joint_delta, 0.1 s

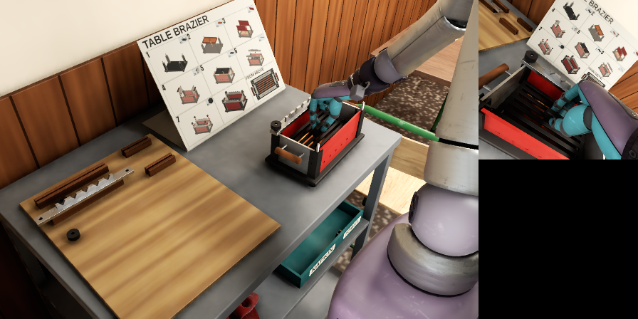R joints 63 32 19 110 59 32 -107, 461 -240 89, 8 9 -99, 98 17 10, 7, tips 15 34 126, 21 57 127, 3 55 126, -10 40 66, -21 39 60. Torso joints 680. Base. Camera -28 526 738, 54 -53 -65, -71 -71 0

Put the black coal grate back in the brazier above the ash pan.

R502503502501503498494493t499516495i499493497m501489494r500500500l500500500 B500500500
